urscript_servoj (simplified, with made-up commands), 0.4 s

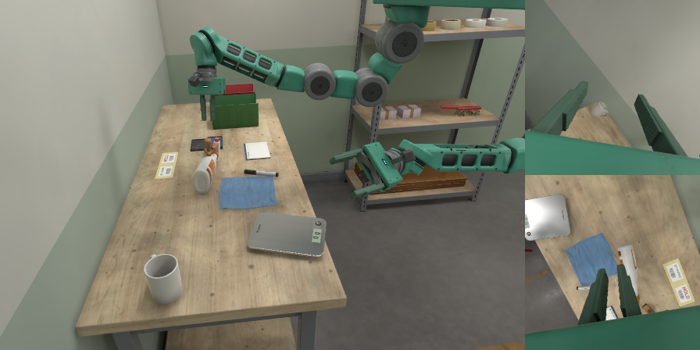R joints 52 28 57 31 138 148 42, 430 -662 268, 25 17 -95, 56 -83 0, 17. L joints -46 -41 82 54 77 33 118, 512 -127 293, 95 -30 12, -31 -77 56, 80. Torso joints 409. Base. Camera 1141 167 712, -65 -55 -52, -63 77 -3
right: servoj([0.9009, 0.4808, 1.0021, 0.5326, 2.4168, 2.5890, 0.7252])
right: rq_move(214)
left: servoj([-0.7992, -0.7142, 1.4231, 0.9467, 1.3378, 0.5734, 2.0638])
left: rq_move(59)
set_torso([0.409])
set_base([0.000, 0.000, 0.0000])

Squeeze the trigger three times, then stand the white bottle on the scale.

right: servoj([1.0526, 0.5245, 0.9218, 0.4859, 2.4274, 2.5206, 0.6040])
right: rq_move(132)
left: servoj([-0.7994, -0.7138, 1.4223, 0.9471, 1.3363, 0.5748, 2.0643])
set_base([0.000, 0.000, -0.0003])
